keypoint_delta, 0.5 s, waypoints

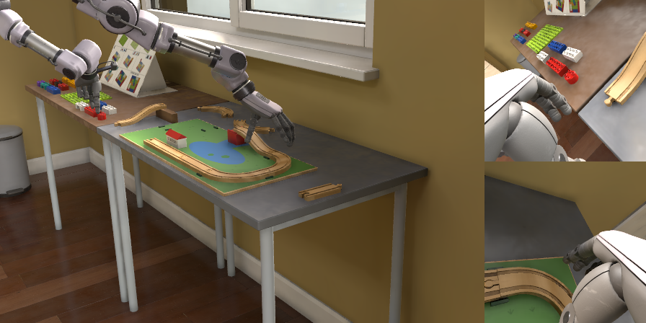R 54 509 1630, 0 100 0, 98 0 -20, 96, tips 15 -12 123, 26 105 124, 5 106 125, -16 106 122, -40 102 103. L -507 501 2040, 2 100 2, 31 1 -95, 57, tips 15 -11 124, 24 -83 126, 5 -83 125, -11 -40 66, -27 -37 59. Base. Camera 1332, -1 33 94, 100 4 0

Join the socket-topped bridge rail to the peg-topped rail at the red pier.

R500500500 L514470516510499503505500501t500501500i501500500m500499500r500500500l500500500 B500500500
